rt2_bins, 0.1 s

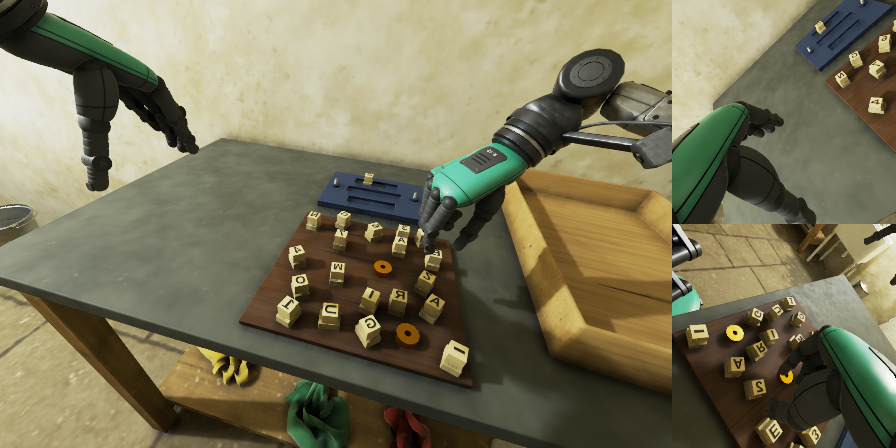R 506 -229 101, 2 0 -100, -7 100 0, 17, tips 15 24 125, 15 69 126, 7 43 74, -10 40 66, -22 39 60. L 581 139 195, 0 0 -100, -88 48 1, 96, tips 15 12 123, 21 -106 124, 4 -106 125, -13 -107 122, -28 -104 102. Base. Head -10 14. Camera 261 -17 326, 79 -18 -59, -17 -98 7

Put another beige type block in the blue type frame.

0 112 131 126 128 127 156 210 128 128 128 128 128 128 128 128 128 128 128 128 128 128 128 128 128 128 128 128 128 0 128 128 128 128 128 128 128 128 128 128 128 128 128 128 128 128 128 128 128 128
